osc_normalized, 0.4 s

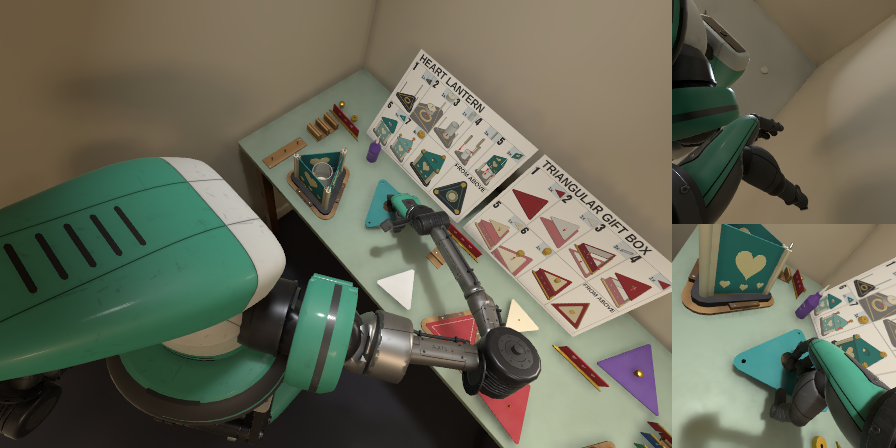R 438 -338 28, -2 4 -100, 91 40 -1, 18, tips 17 24 107, 17 69 108, 7 44 65, -10 41 59, -21 41 53. L 223 304 240, 53 65 54, 3 62 -78, 96, tips 15 12 123, 21 -106 124, 4 -106 125, -13 -107 122, -28 -104 102. Base. Camera -22 -181 945, 40 0 -92, 23 -97 10

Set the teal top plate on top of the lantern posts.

[0.005, 0.002, 0.261, 0.000, 0.000, 0.000, 0.94, 0.000, 0.000, 0.000, 0.000, 0.000, 0.000, 0.000, 0.000, 0.000, 0.000, 0.000, 0.000, 0.000, 0.000, 0.000, 0.000, 0.000, 0.000, 0.000, 0.000, 0.000, -1.00, 0.000, 0.000, 0.000, 0.000, 0.000, 0.000, 0.000, 0.000, 0.000, 0.000, 0.000, 0.000, 0.000, 0.000, 0.000, 0.000, 0.000, 0.000]
